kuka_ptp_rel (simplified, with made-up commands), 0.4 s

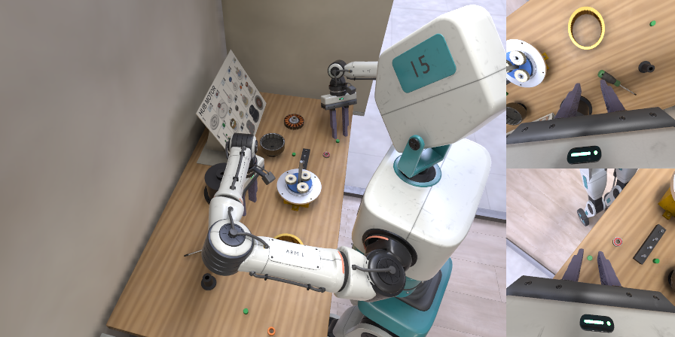R joints 91 68 -104 79 -69 93 -131, 398 -417 48, -31 26 -91, 64 77 0, 35. L joints 112 33 -106 100 107 -83 66, 457 135 161, 1 0 -100, -4 100 0, 48. Torso joints 378. Base. Camera 54 625 1052, 40 -52 -75, -82 -57 -4

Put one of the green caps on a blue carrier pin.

R: PTP_REL {A1 -0.11, A2 0.02, A3 -0.04, A4 -0.01, A5 -0.07, A6 -0.15, A7 -0.29}
L: PTP_REL {A1 -0.15, A2 1.87, A3 -0.07, A4 -0.19, A5 -0.03, A6 -0.57, A7 -1.44}
